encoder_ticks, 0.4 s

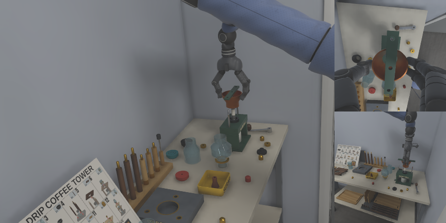R joints 120 25 98 98 64 24 -14, 395 -909 1025, -1 0 -100, -93 37 1, 82, tips 0 -55 176, 15 50 178, -15 50 178. Torso joints 685. Base. Camera 506 687 1620, 11 -92 -37, -99 -6 -13
3415,2331,3168,3159,2775,2323,1883,82,0,-55,176,15,50,178,-15,50,178,685,0,0,2048

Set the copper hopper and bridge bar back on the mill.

3409,2333,3174,3161,2772,2315,1882,67,0,-47,176,15,43,178,-15,43,178,685,0,0,2048
